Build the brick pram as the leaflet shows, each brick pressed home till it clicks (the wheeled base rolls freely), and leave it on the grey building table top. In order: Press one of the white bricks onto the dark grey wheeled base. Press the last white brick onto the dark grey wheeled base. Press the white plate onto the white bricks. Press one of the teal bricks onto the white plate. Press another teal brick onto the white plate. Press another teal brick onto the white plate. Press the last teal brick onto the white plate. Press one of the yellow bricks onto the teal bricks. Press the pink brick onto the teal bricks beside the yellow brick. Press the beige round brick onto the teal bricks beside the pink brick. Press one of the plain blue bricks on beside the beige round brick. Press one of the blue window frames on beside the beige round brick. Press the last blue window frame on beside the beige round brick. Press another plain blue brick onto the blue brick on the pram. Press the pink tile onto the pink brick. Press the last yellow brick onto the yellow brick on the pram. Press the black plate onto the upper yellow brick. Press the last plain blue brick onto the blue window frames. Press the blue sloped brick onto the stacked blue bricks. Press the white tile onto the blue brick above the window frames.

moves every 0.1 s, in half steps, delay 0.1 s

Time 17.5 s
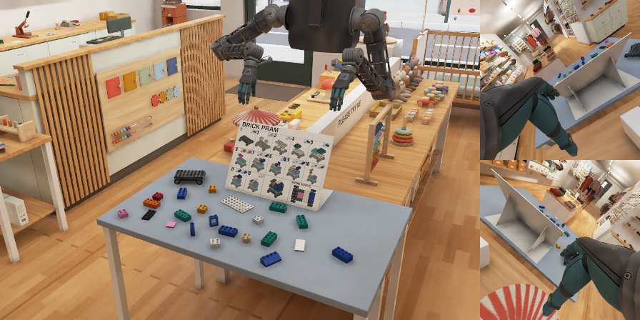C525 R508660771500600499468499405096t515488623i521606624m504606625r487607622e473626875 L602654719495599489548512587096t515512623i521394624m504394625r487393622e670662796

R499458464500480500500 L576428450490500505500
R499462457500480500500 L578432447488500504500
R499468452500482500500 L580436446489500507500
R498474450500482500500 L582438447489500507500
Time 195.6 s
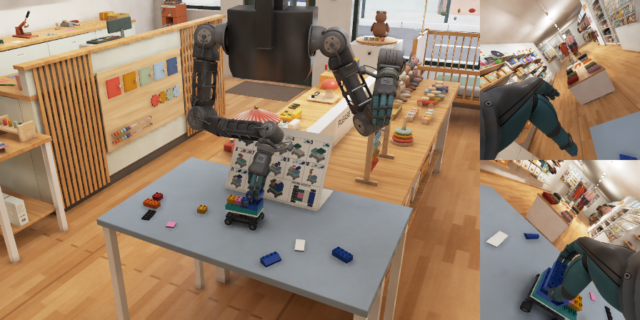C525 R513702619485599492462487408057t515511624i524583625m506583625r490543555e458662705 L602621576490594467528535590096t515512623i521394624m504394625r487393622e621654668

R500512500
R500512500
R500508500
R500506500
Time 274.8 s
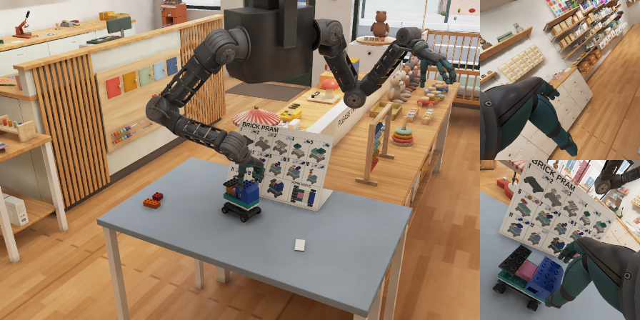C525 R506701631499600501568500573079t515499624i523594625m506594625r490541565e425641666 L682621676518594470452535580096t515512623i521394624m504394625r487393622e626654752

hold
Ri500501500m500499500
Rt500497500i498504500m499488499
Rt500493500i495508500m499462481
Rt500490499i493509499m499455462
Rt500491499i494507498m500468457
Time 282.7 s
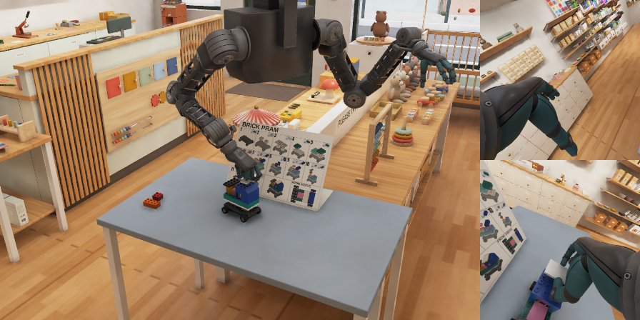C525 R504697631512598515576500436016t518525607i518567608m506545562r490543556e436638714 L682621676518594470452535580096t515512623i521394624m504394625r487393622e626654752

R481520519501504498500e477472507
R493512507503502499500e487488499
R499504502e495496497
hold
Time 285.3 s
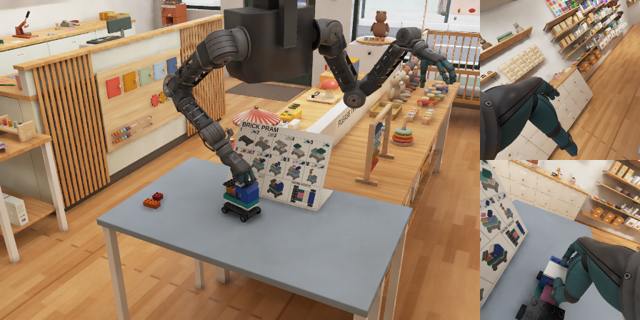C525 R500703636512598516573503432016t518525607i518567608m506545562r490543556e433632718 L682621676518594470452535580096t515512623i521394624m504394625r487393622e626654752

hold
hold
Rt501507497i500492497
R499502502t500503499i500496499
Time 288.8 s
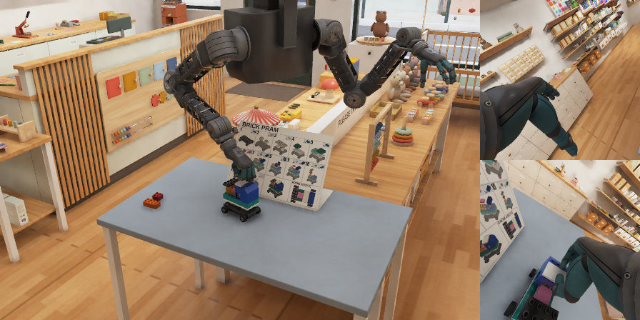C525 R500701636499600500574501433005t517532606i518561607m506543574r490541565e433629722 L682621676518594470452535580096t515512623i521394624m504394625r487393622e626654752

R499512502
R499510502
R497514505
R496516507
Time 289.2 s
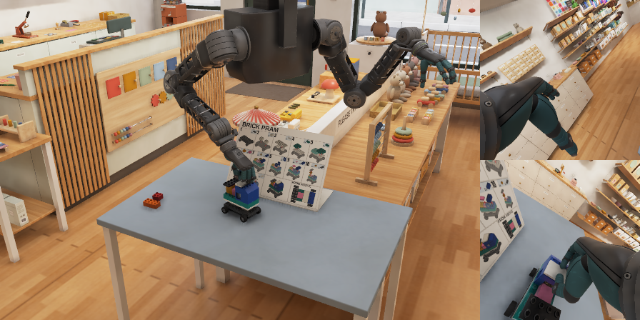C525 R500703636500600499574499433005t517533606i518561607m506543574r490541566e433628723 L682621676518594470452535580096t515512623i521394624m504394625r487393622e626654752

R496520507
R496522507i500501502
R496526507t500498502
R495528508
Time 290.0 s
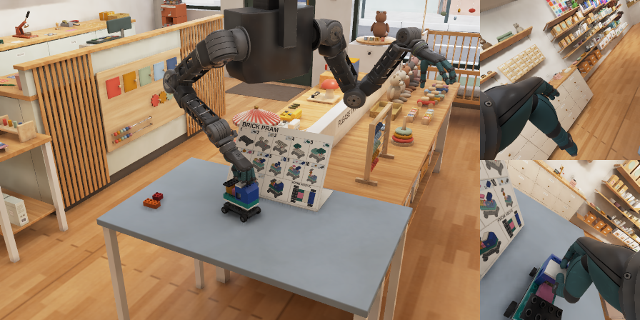C525 R500704636501600499574498433004t517533605i518561607m506543574r490541566e433628723 L682621676518594470452535580096t515512623i521394624m504394625r487393622e626654752

hold
Rm500500497r500500497
Ri500499500m500500497r500500497
R500496500502498501500t500500501i500500501m500500497
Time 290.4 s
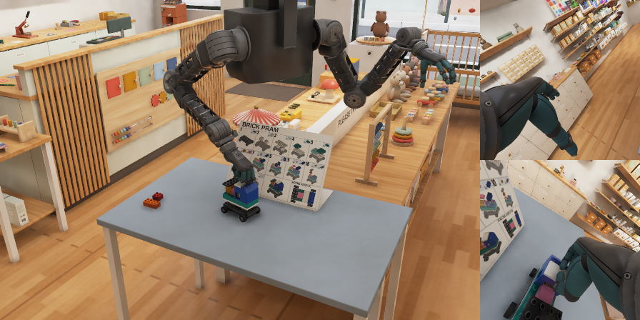C525 R500704636501600499574499433000t518536604i519558605m506543571r490541562e433628722 L682621676518594470452535580096t515512623i521394624m504394625r487393622e626654752

R500472500t500498501i499501501m500500497r500500497
R498450499t500495502i499504502m500500502r500500506
R498460499r500499506
R500484500m500500503
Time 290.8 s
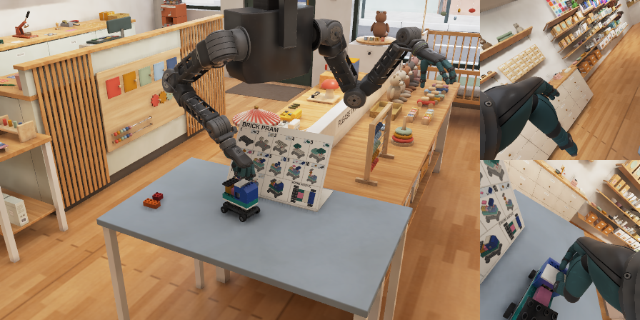C525 R500699636500600500574500433001t517535605i518559607m507543568r490540561e432627723 L682621676518594470452535580096t515512623i521394624m504394625r487393622e626654752

Rm500500502
Rm500500502
R499496494t499492500i499508500m500500502
R498488480t497481504i497520504m500500502
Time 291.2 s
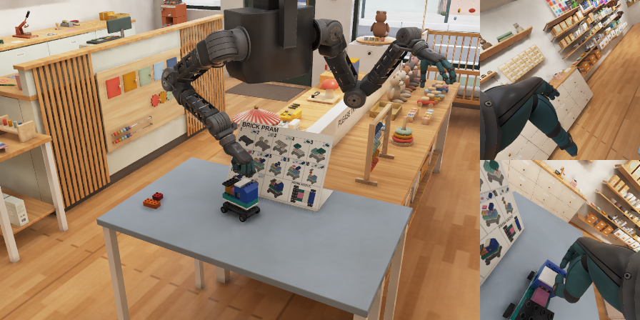C525 R500697636500600500574500433005t517532606i518562608m507543572r490540566e431626723 L682621676518594470452535580096t515512623i521394624m504394625r487393622e626654752

R494476461t498482512i496526516m500500502
R490464440t499476517i498531516
R489456423t501472511i501522509
R489450408t503478504i502511501
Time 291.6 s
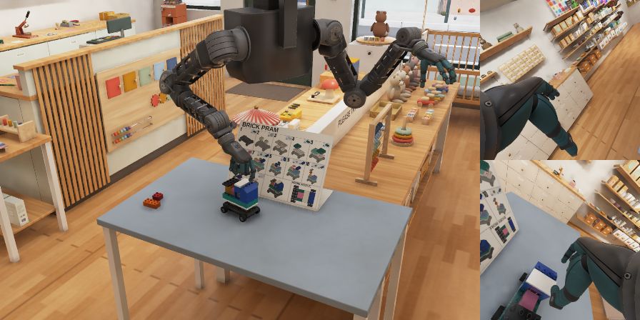C525 R499692629500600500574500433042t515511619i514592624m507543574r490540566e429629717 L682621676518594470452534580096t515512623i521394624m504394625r487393622e626654752

R487446400t500489500i501505499
R486446397t499496499
R486450402t498498500
R486458409i500501500
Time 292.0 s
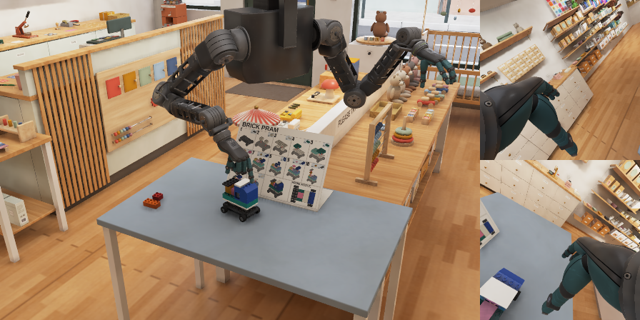C525 R496681609501600500574499433070t516489623i515605624m507543574r490540566e425637697 L682621676518594470452534580096t515512623i521394624m504394625r487393622e626654752

R488468424
R494482456499500502500
hold
hold
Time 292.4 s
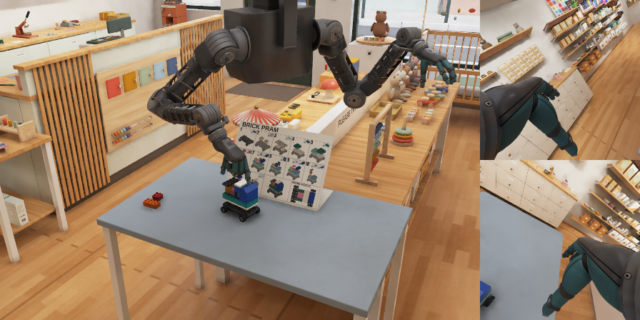C525 R494674593501600500574499433071t515488623i515605624m507543574r490540566e423640681 L682621676518594470452535580096t515512623i521394624m504394625r487393622e626654752

hold
hold
hold
hold
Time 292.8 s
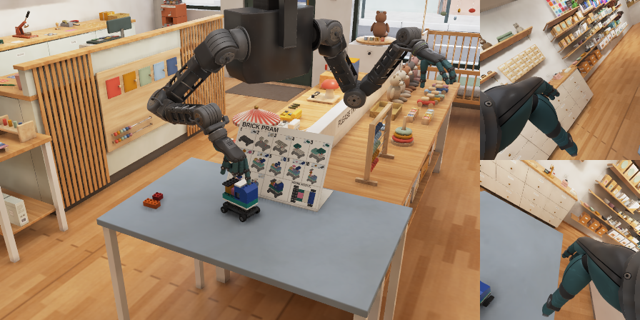C525 R494674594500600500574500433071t515488623i515605624m507543574r490540566e423640681 L682621676518594470452535580096t515512623i521394624m504394625r487393622e626654752

hold
hold
hold
hold
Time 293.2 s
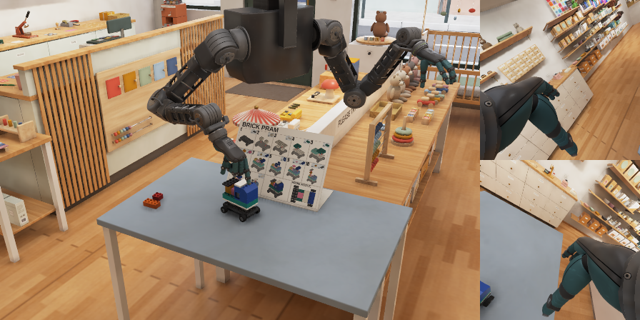C525 R494674594500600499574499433071t515488623i515605624m507543574r490540566e423640681 L682621676518594470452535580096t515512623i521394624m504394625r487393622e626654752

hold
hold
hold
hold
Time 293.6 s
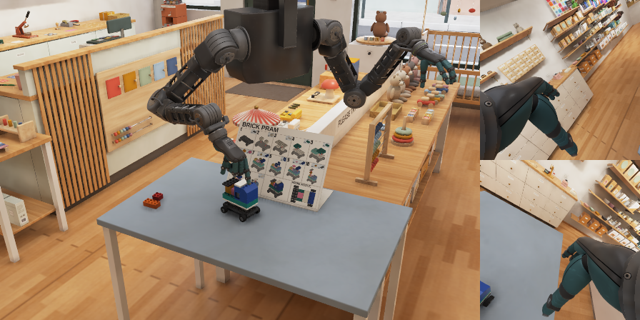C525 R494674594500600499574499433071t515488623i515605624m507543574r490540566e423640681 L682621676518594470452535580096t515512623i521394624m504394625r487393622e626654752

done
